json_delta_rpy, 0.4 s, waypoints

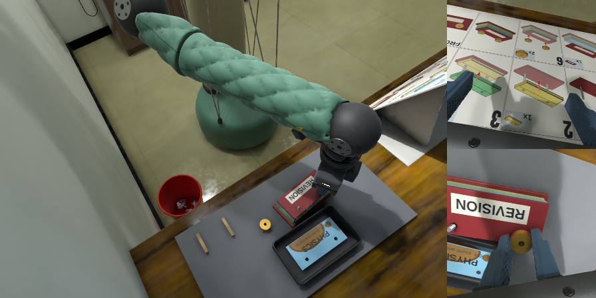R 875 -264 69, 0 0 -100, -51 86 0, 24. L 806 194 246, 0 0 -100, 0 100 0, 110. Base. Camera 1020 -542 654, -51 20 -84, 50 86 -10

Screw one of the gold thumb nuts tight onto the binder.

{"right": {"position": {"x": 0.0, "y": 0.5, "z": -2.6}, "rotation": {"roll": 0.4, "pitch": 0.3, "yaw": -52.3}, "grip": 0.14}, "left": {"position": {"x": 0.1, "y": 0.0, "z": 0.0}}}
